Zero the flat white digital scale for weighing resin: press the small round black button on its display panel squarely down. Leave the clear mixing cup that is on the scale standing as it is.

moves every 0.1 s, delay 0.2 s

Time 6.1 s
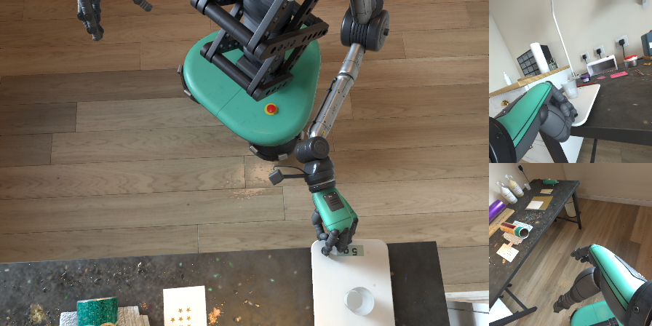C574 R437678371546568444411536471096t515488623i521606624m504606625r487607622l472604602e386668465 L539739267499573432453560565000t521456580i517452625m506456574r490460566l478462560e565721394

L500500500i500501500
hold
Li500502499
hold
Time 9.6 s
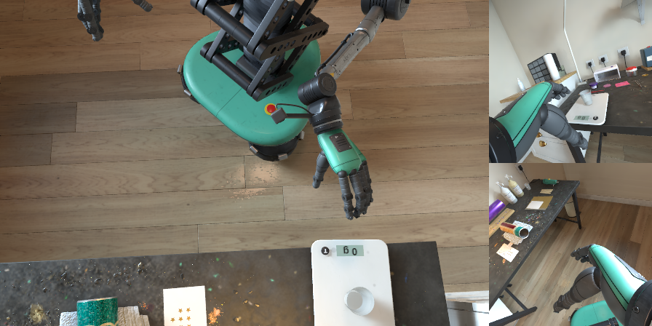C574 R437678371546568444411536471096t515488623i521606624m504606625r487607622l472604602e386668465 L539717292500573432454560565096t515512623i521395624m504394625r488393622l472396602e577714410

hold
hold
hold
hold
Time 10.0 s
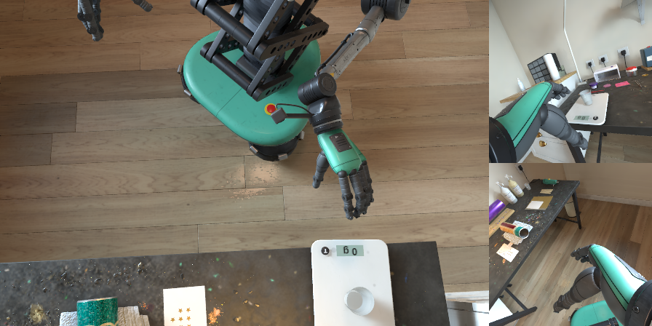C574 R437678371546568444411536471096t515488623i521606624m504606625r487607622l472604602e386668465 L539717292500573432454560565096t515512623i521395624m504394625r488393622l472396602e577714410

hold
hold
hold
hold
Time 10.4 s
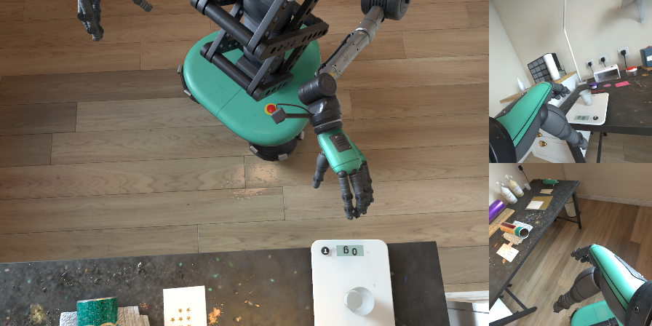C574 R437678371546568444411536471096t515488623i521606624m504606625r487607622l472604602e386668465 L539717292500573432454560565096t515512623i521395624m504394625r488393622l472396602e577714410

done
